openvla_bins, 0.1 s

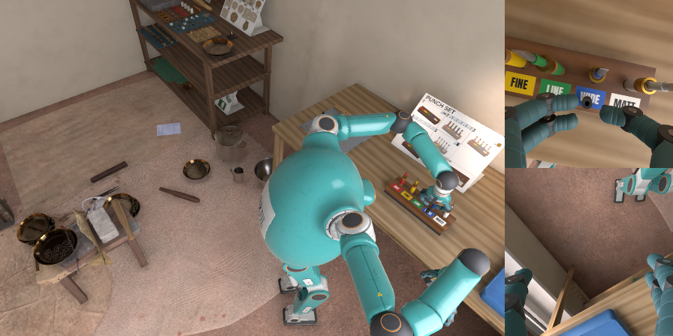R 571 399 1073, 0 66 75, -7 -75 66, 126, tips 0 -75 146, 12 74 147, -12 74 147. L 760 157 1464, 21 47 86, 71 52 -46, 21, tips 0 20 129, 12 -18 130, -12 -18 131. Base. Camera 1306, 0 -66 -75

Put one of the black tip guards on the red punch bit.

128 128 128 128 128 128 255 128 128 128 128 128 128 128 128 128 128 130 131 128 128 128 43 128 128 128 128 128 128 128 128 128 128 128 128
